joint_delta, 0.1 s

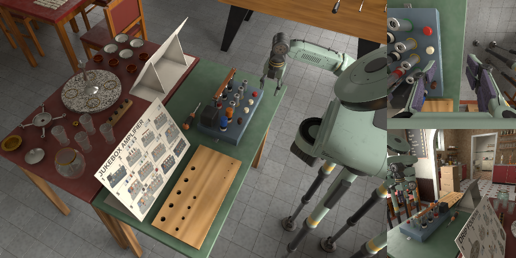R joints 111 106 -63 119 118 -103 -75, 474 -266 175, 0 0 -100, -100 0 0, 60. Torso joints 619. Base. Camera 303 780 1189, 29 -53 -79, -89 -46 -2

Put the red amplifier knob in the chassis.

done
